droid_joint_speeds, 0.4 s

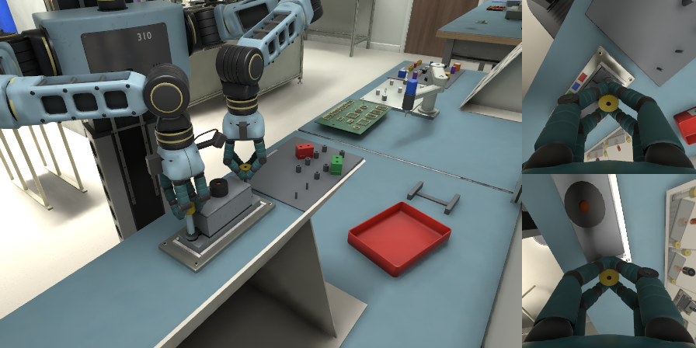R joints 93 26 -91 90 -88 89 -116, 491 -71 108, 0 0 -100, 100 1 0, 0, tips 19 -2 130, 19 5 131, -19 7 130, -19 -6 131. L joints 110 31 -111 104 -76 76 123, 447 89 107, 0 0 -100, 57 82 0, 0, tips 19 5 131, 19 -7 132, -19 -7 131, -19 6 131. Torso joints 681. Base. Camera 997 -270 508, -68 50 -53, 60 80 -2

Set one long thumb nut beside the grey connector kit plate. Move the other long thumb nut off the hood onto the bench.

[-0.02, -0.01, 0.03, -0.01, -0.02, 0.03, -1.40, 1.00, 0.000, 0.000, 0.000, 0.000, 0.000, 0.000, 0.000, 0.000, 0.000, 0.000, 0.000, 0.000, 0.10, -0.04, -0.11, 0.00, 0.09, -0.07, 1.39, 1.00, 0.000, 0.000, 0.000, 0.000, 0.000, 0.000, 0.000, 0.000, 0.000, 0.000, 0.000, 0.000, -0.002, 0.000, 0.000, 0.000]
